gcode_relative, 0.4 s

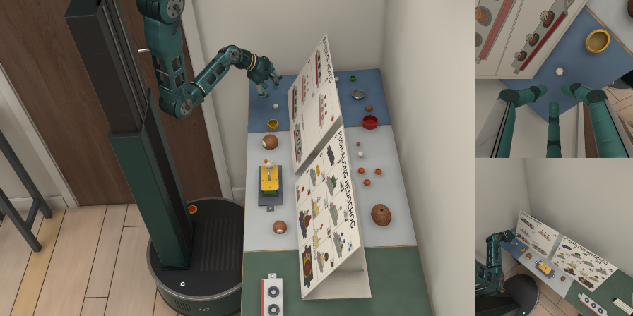R 331 235 95, 22 19 -96, -95 -16 -25, 28, tips 0 -22 152, 19 11 152, -19 11 152. Base. Camera 450 -1311 1417, -12 67 -73, 99 5 -12

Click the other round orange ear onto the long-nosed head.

G91 G1 X0.3 Y89.9 Z-10.2 A2.1 B-2.1 C9.4 S27.5
